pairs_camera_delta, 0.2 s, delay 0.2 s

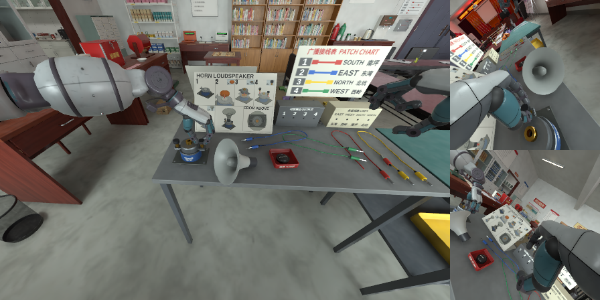R 423 -85 395, -13 38 92, -47 -84 28, 38, tips 22 18 144, 22 98 145, 9 54 93. L -100 -42 618, 1 74 67, -100 4 -3, 13, tips 23 -41 152, 31 -78 154, 5 -72 154. Base. Camera 1273, 0 -75 -66

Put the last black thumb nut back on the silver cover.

R: position x=+0 y=+0 z=+0 grip=+1 thumb thumb_x=+0 thumb_y=+1 thumb_z=+0 index index_x=+0 index_y=+0 index_z=+0 middle middle_x=+0 middle_y=+0 middle_z=+0 | L: position x=+0 y=-1 z=+3 rotation rx=-0.7 ry=+33.1 rz=+29.7 grip=-13 thumb thumb_x=+4 thumb_y=-34 thumb_z=-14 index index_x=-2 index_y=+23 index_z=-9 middle middle_x=+2 middle_y=+13 middle_z=-7 | base forward=+0 left=+0 turn_left=+0.0
